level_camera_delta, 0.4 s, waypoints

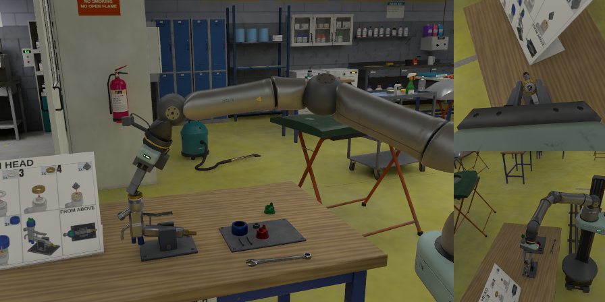R -244 344 955, -50 87 1, 3 0 100, 28. Base. Camera 1383, -1 26 97, 100 2 0

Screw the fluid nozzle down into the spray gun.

R500501500500432500500 B500500500
